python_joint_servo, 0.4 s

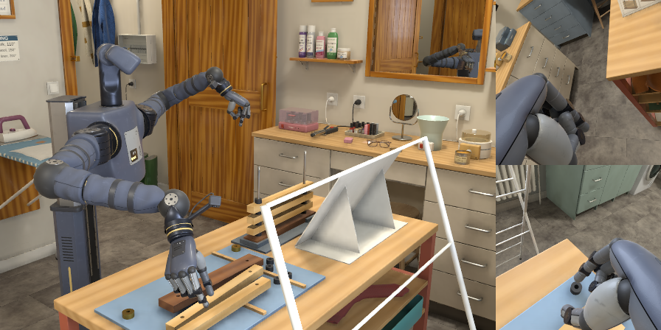R joints 90 85 -97 83 49 -63 111, 523 -690 105, 44 -1 -90, -2 -100 0, 19, tips 15 23 124, 15 71 126, 6 43 74, -10 40 66, -21 39 59. L joints 71 97 -43 119 91 -77 23, 422 430 274, 3 0 -100, -100 3 -3, 0, tips 21 -44 80, 17 -47 124, 6 -44 74, -10 -40 66, -22 -39 60. Torso joints 675. Base. Camera 760 -1720 687, -14 96 -26, 99 14 0
right.servo_j([1.562, 1.481, -1.690, 1.442, 0.859, -1.099, 1.933])
right.gripper.move(0.019)
right.move_thumb(0.015, 0.023, 0.124)
right.move_index(0.015, 0.071, 0.126)
right.move_middle(0.006, 0.043, 0.074)
right.move_ring(-0.010, 0.040, 0.066)
right.move_little(-0.021, 0.039, 0.059)
left.servo_j([1.247, 1.692, -0.758, 2.068, 1.590, -1.352, 0.400])
left.gripper.move(0.000)
left.move_thumb(0.021, -0.044, 0.080)
left.move_index(0.017, -0.047, 0.124)
left.move_middle(0.006, -0.044, 0.074)
left.move_ring(-0.010, -0.040, 0.066)
left.move_little(-0.022, -0.039, 0.060)
torso.move(0.675)
base.move(0.000, 0.000, 0.000)

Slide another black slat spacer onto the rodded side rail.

right.servo_j([1.556, 1.395, -1.856, 1.244, 0.869, -0.987, 2.061])
right.move_ring(-0.010, 0.040, 0.065)
right.move_little(-0.022, 0.040, 0.058)
left.servo_j([1.245, 1.695, -0.762, 2.071, 1.589, -1.347, 0.400])
left.move_index(0.017, -0.049, 0.125)
left.move_middle(0.006, -0.043, 0.075)
torso.move(0.677)
